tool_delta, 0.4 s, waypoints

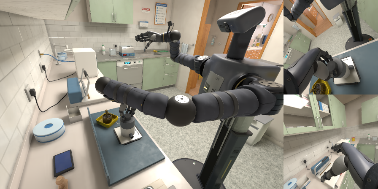R 2 87 927, -79 51 -33, -57 -42 71, 96, tips 15 -12 123, 21 106 124, 4 106 125, -13 107 122, -28 104 102. L -59 411 549, 0 100 1, -73 0 -69, 33, tips 16 -23 124, 21 -71 126, 4 -71 126, -12 -63 122, -27 -64 109. Camera 550, 2 46 89, 100 -4 0

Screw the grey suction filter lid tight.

R501499499500500500500 L501500500500501508511t500507500i499492500m500492500r500490500l500489500
